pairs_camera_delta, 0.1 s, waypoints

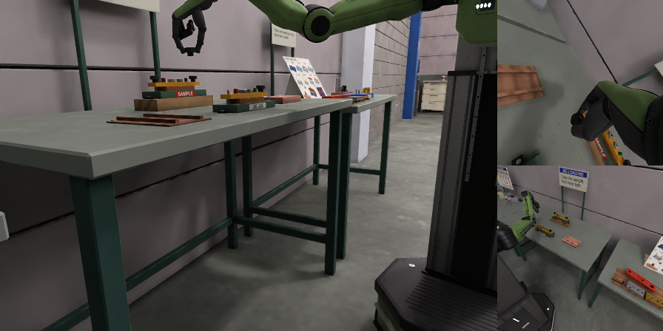R -157 -314 912, 2 90 44, -100 4 -3, 12, tips 15 28 124, 16 65 125, 7 45 63, -10 42 56. Base. Camera 944, -2 -97 -24

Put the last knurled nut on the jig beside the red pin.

position x=-2 y=+0 z=+2 rotation rx=+0.1 ry=+0.1 rz=-0.1 grip=-12 thumb thumb_x=+1 thumb_y=+19 thumb_z=-6 index index_x=+3 index_y=-19 index_z=-6 middle middle_x=+0 middle_y=+0 middle_z=+0 ring ring_x=+0 ring_y=+0 ring_z=+0 | base forward=-35 left=-1 turn_left=+3.3
